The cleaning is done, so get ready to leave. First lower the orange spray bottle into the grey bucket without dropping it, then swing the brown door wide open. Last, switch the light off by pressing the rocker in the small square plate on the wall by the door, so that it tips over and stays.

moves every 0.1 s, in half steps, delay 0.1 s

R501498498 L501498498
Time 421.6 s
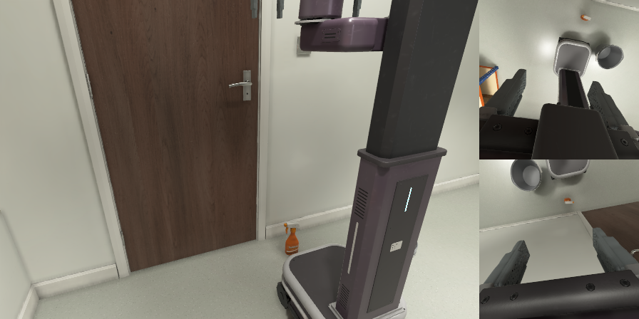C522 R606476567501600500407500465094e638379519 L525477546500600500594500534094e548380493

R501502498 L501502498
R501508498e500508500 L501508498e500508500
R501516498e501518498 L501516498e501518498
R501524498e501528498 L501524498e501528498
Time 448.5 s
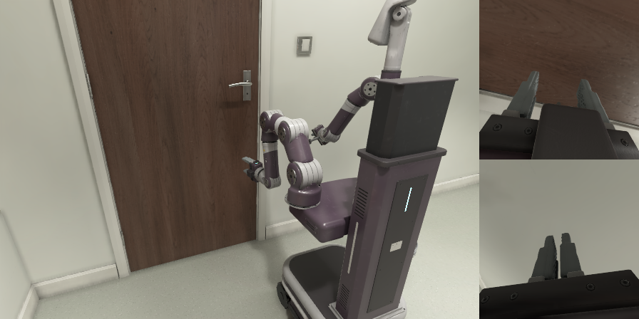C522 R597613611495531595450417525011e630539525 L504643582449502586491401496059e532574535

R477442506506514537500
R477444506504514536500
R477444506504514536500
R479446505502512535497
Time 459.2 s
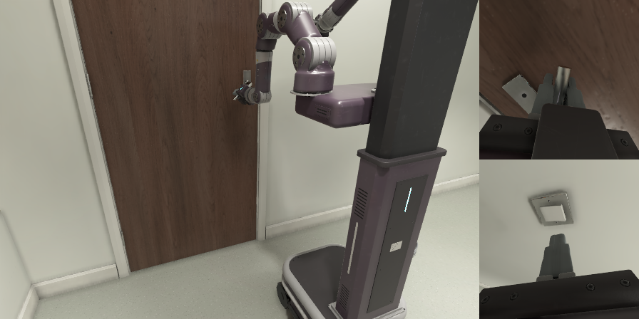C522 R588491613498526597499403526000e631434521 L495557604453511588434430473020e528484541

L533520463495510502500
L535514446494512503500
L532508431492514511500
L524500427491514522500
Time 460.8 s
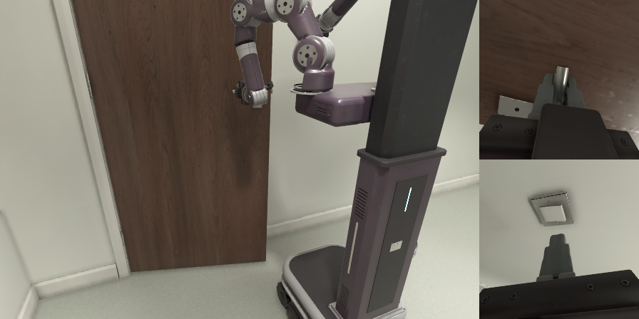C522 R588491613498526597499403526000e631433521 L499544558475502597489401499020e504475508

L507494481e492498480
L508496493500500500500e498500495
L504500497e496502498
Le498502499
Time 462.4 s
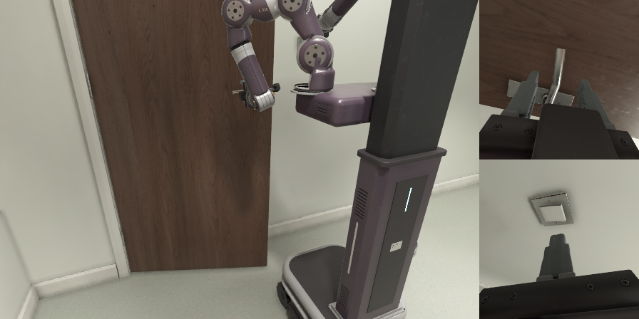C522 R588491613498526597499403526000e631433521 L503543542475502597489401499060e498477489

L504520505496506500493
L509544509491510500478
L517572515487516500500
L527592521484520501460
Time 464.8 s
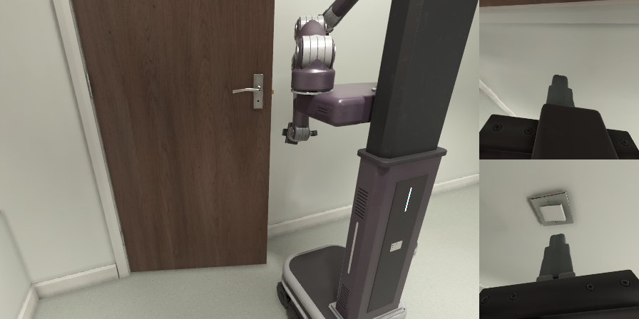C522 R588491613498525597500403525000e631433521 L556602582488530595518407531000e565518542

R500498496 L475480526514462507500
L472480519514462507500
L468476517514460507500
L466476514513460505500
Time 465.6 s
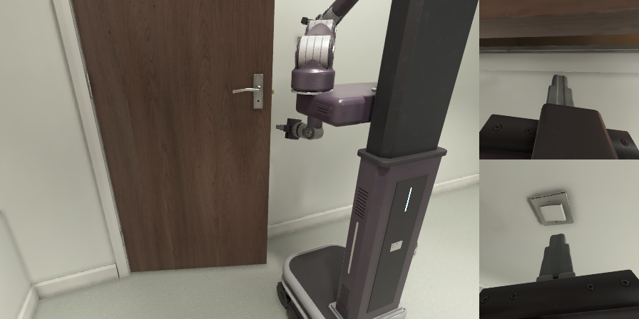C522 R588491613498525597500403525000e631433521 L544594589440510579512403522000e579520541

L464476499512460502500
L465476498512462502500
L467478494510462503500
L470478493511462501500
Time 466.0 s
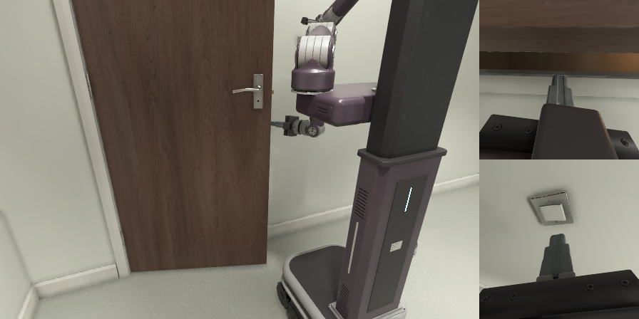C522 R588491613498525597500403525000e631433521 L537590589418503558508402516000e580521543

L472478490509462500500
L472478488509462500500
L475480487509462500500
L476482485508462497500
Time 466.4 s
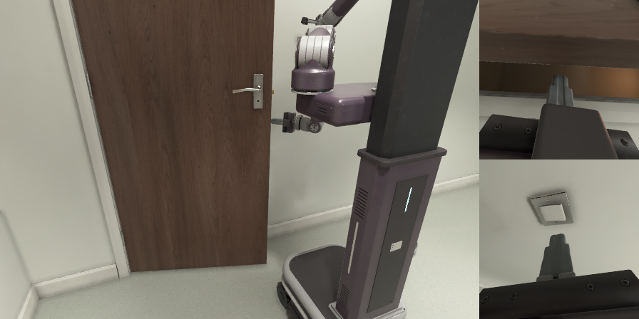C522 R588491613498525597500403525000e631433521 L532586587407500537505401512000e579521545

L478482482508462497500
L479484480506462497500
L481486476506464497500
L483486476505468496500
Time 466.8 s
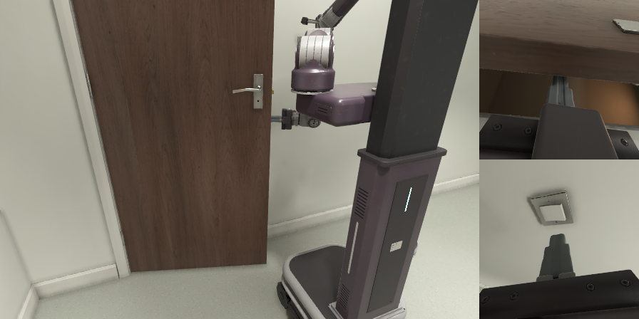C522 R588491613498525597500403525000e631433521 L527583583401502510499400508000e576521547

L489490478505476496500
L492494485502484496500
L497496492501492498500
hold
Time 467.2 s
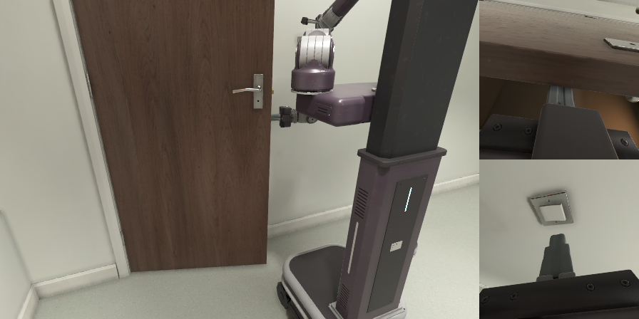C522 R588491613498525597500403525000e631433521 L526582581400504498496400506000e575521548

hold
L496496491503492499500
L491492482504482497500
L489494469502476496500
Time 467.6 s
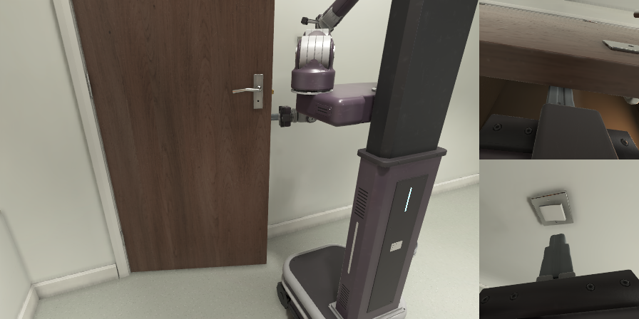C522 R588491613498525597500403525000e631433521 L525581579400505492495400504000e574520549

L490498459500474496500
L490502450497476496500
L489504447497478496500
L488506433495476497500
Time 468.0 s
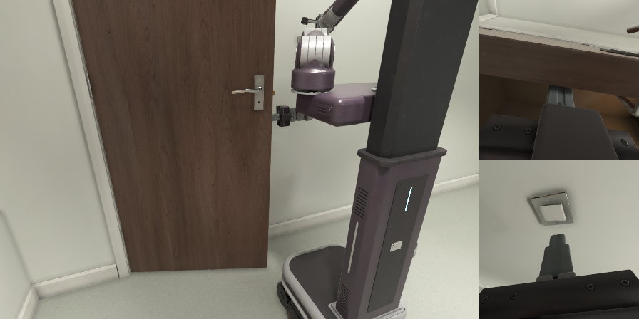C522 R588491613498525597500403525000e631433521 L523582569404508473491401504000e571519549

L485508416493472501500
L482510396490468502500
L479510383491464500500
L479506376489464499500
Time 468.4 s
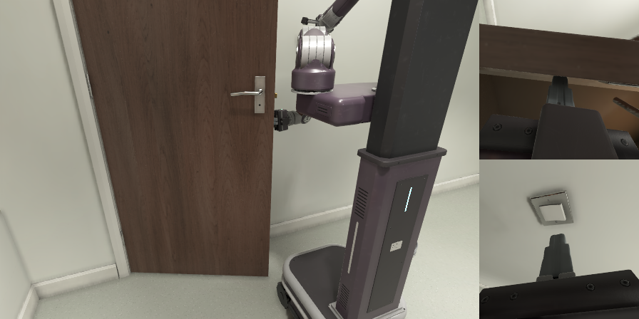C522 R589491613498525597500403525000e631433521 L520584550412505454490401508000e567518549

L480504377488464501500
L480502379490464502500
L480502379490464502500
L477500380490466502500
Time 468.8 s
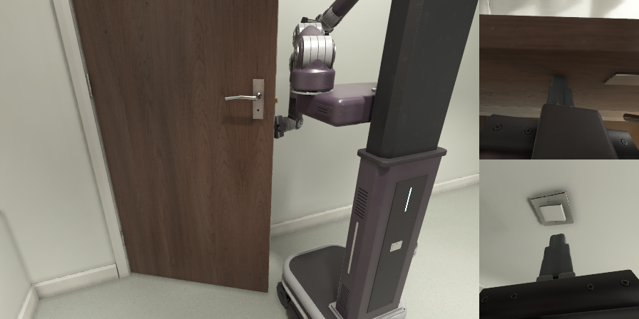C522 R588491613498525597500403525000e631433521 L515585522428499431488402514000e558518548

L473500382490466502500
L471500383493468501500
L470500385493470501500
L466498388494472499500
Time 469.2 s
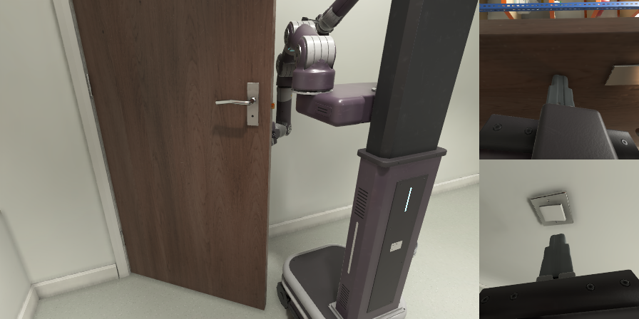C522 R588491613498525597500403525000e631433521 L510585501443495418486402516000e543519544

L463498388494472499500
L462500390496474498500
L460500391498476499500
L456500394501478498500
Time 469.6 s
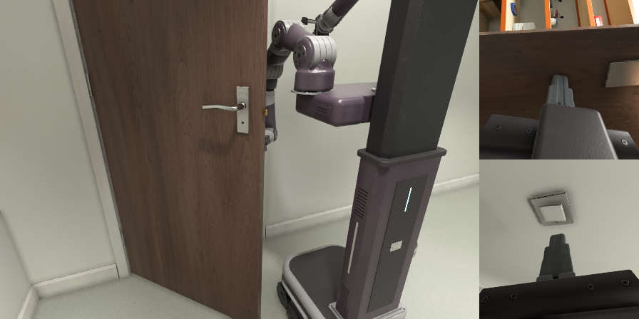C522 R588491613498525597500403525000e631433521 L500584476463492408481403516000e523521535

L454500393501480498500
L451502395504482497500
L447502398505486498500
L441502402506488501500
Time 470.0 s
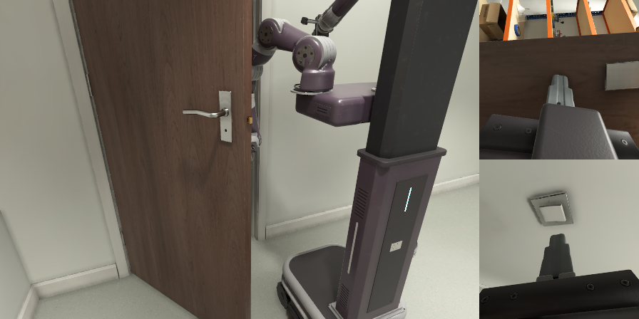C522 R588491613498525597500403525000e631433521 L490585454476495403478403511000e502520516

L437502404508490502500
L433500407510492503500
L431500408509496505500
L427498410508500506500
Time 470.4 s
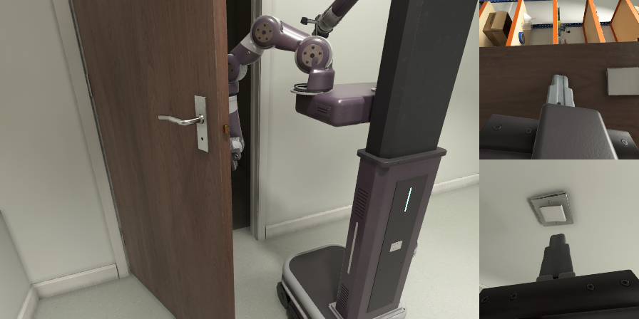C522 R588491613498525597500403525000e631433521 L476585435482500402480402504000e490517494

L424498411508502506500
L420496416508504506500
L416496418507506508500
L413496421509508509500
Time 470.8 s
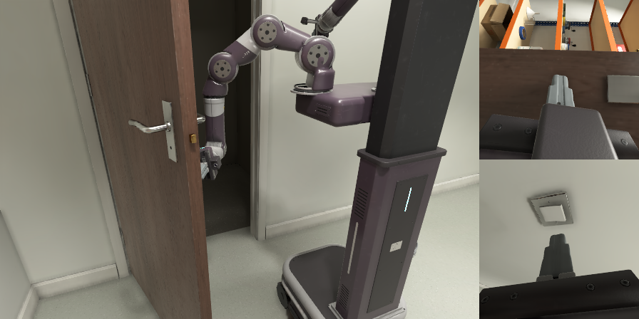C522 R588491613498525597500403525000e631433521 L462586419482504402484401499000e486516477

L409494423509510509500
L410490431507512508500
L412488439505514507500
L419488447505514507500
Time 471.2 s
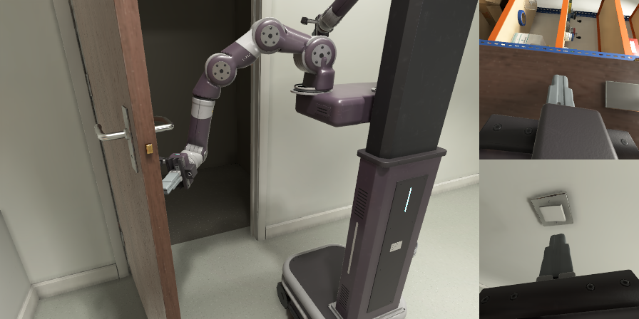C522 R588491613498525597500403525000e631433521 L444585405475507403489401495000e484517465

L427486453503514506500
L433486460503514506500
L441486467503514506500
L449486471502512505500
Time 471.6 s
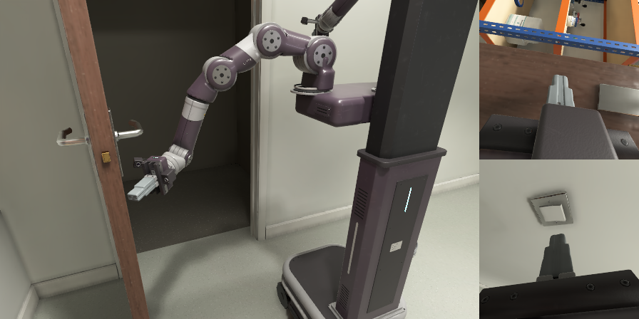C522 R588491613498525597500403525000e631433521 L431583396468509406493401493000e484519459

L456484477502510505500
L465488482501508503500
L472488488501506503500
L485492494
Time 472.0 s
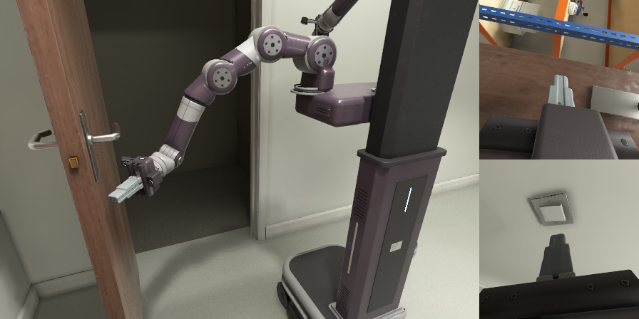C522 R588491613498525597500403525000e631433521 L423581391463509408495400493000e484520456

hold
hold
hold
hold
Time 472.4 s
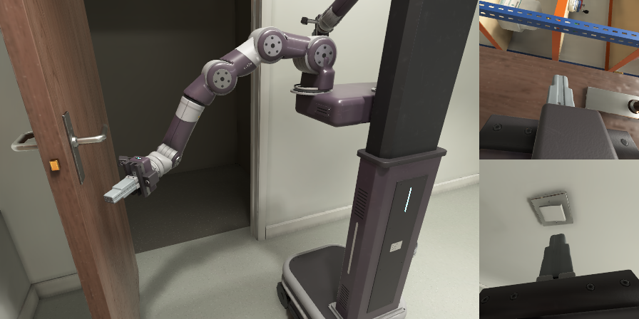C522 R588491613498525597500403525000e631433521 L422581391462509408495400492000e484520456

hold
R504506518 L511496513500502500510
R506512537 L522496527500500500527
R507522560 L535494545
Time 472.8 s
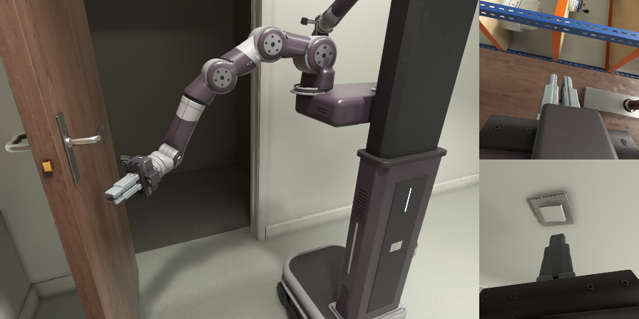C522 R589493617498525597500403525000e629434523 L425581395462509408495400492027e484518457

R506528575498500499500 L542492558500500500516
R507530578 L546492560
R506524571500500500500 L543494556500500500507
R504516554 L534496543e493484526
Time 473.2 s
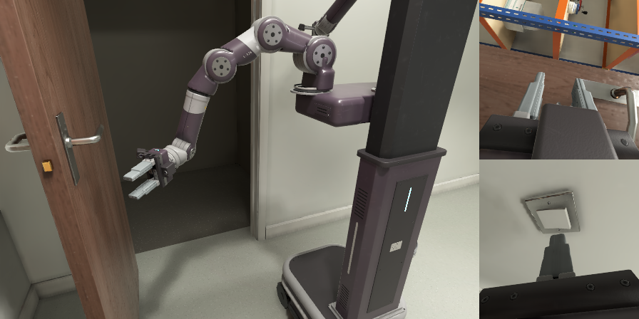C522 R589499633499526597499403526000e624438534 L434580407461509408495400492050e484512464

R500510538 L525496526
R499504529 L512496511
R500504522 L505498503
R502502514
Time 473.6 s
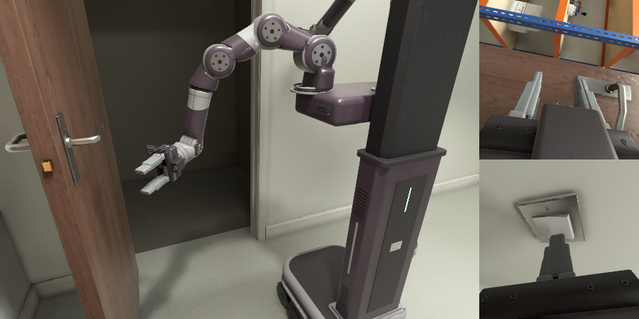C522 R589500639499526597499403526000e622441539 L436580409462509408495400492050e484510466

hold
hold
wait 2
R503498499
R502496501
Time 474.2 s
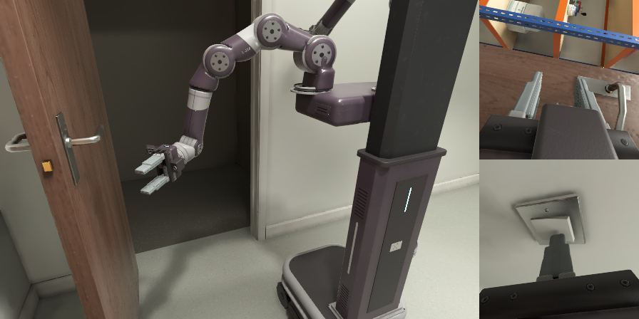C522 R589501639499526597499403526000e622441540 L436580409462509408495400492050e484510466

R501496503
R500498504
R499498506
R501498507 L502498501
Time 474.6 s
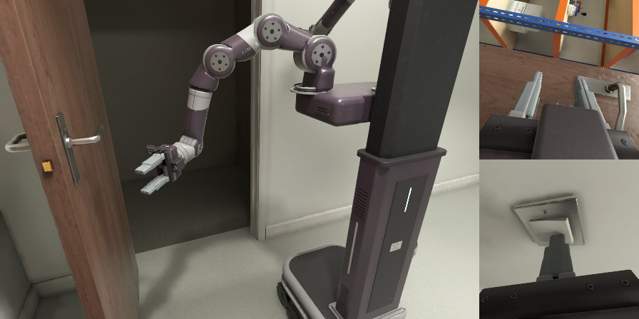C522 R588500640499526597499403526000e621441540 L436579409462509408495400492050e484510466

R500498509
R499498511
R498498512
R497500514
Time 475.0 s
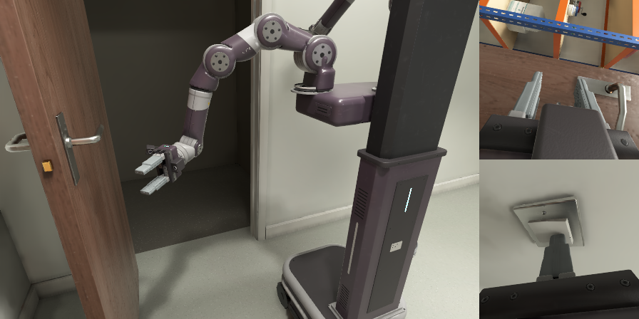C522 R588500641499526597499403526000e621442541 L436580409462509408495400492050e484510466

R498500512
R501500503
hold
hold
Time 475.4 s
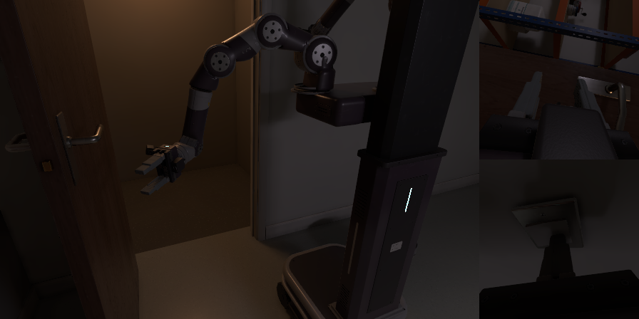C522 R588500641499526597499403526000e621441541 L436580409462509408495400492050e484510466

hold
hold
hold
R510502480
R520502454500500500530
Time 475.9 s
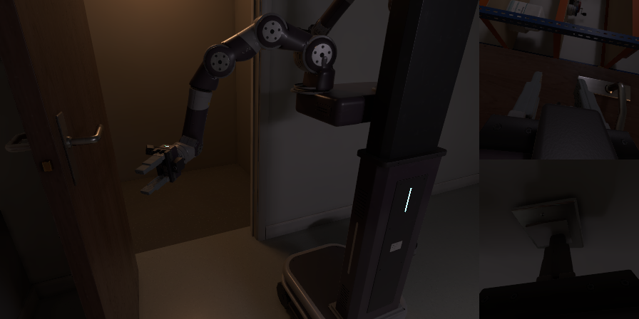C522 R588500641499526597499403526000e622441540 L436580409462509408495400492050e484510466

R528498424
R534494405500500500540
R532492399499500502530
R527494413
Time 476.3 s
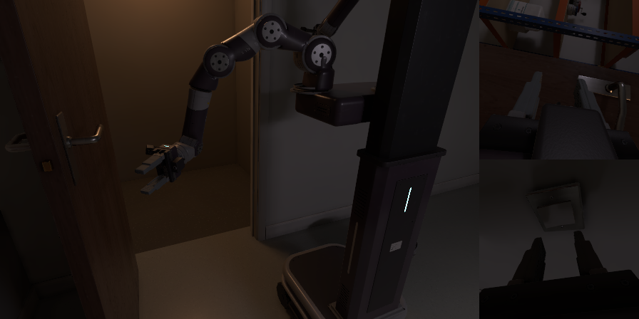C522 R594499622498526597500403526060e628436528 L436580409462509408495400492050e484510466

R518496448
hold
hold
hold
